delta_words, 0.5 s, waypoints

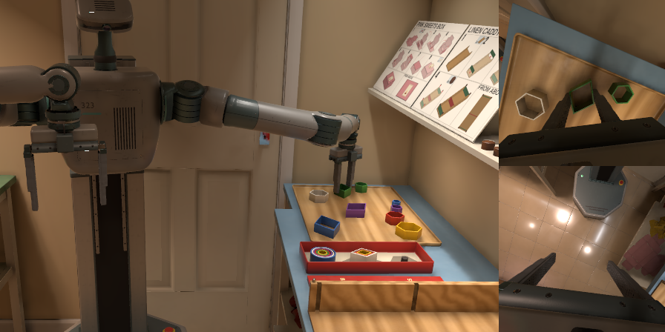R -375 420 1045, 0 100 0, 95 0 32, 128. L 386 664 1881, 0 100 0, 84 0 54, 53. Base. Camera 694, 1 30 95, 100 -4 0

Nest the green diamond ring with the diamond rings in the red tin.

R right 0 tipaway 0 L left 1 up 41 near 19 cw 3 close 6 B500500500
